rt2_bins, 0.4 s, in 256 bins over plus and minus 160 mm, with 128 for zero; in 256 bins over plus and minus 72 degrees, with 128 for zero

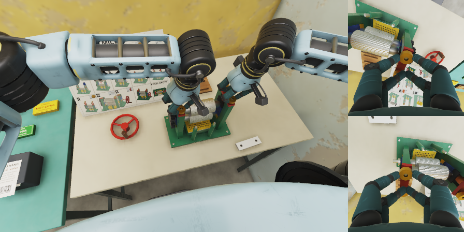R 393 -271 227, 20 2 -98, -12 99 0, 21, tips 17 -19 131, 19 18 131, -19 6 127, -19 -5 127. L 394 -98 227, 19 7 -98, -33 95 0, 21, tips 20 19 130, 19 -18 131, -19 -6 126, -19 5 127. Base. Camera 118 -18 652, 48 -11 -87, -23 -97 0

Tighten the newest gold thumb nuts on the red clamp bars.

0 128 127 137 128 128 128 173 129 123 128 128 136 128 128 139 131 128 115 131 127 128 137 128 128 128 177 127 135 129 128 123 128 128 117 131 128 141 131 128 128 128
